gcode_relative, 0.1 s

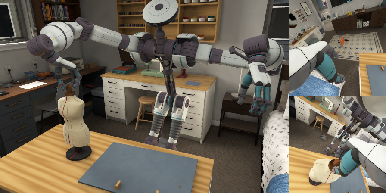R 757 -142 429, 1 0 -100, -100 8 -1, 38, tips 22 29 154, 34 87 155, 9 87 154. L 503 687 431, 17 -17 -97, -73 -69 -1, 76, tips 21 -10 154, 30 -106 155, 6 -106 155. Camera 1344 821 754, -74 -57 -35, -60 80 -2

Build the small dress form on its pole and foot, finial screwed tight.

T1 G91 G1 X0.0 Y0.0 Z0.0 A-0.3 B-0.1 C11.8 S37.9
T2 G91 G1 X0.0 Y0.0 Z0.0 A0.0 B0.0 C0.0 S76.2
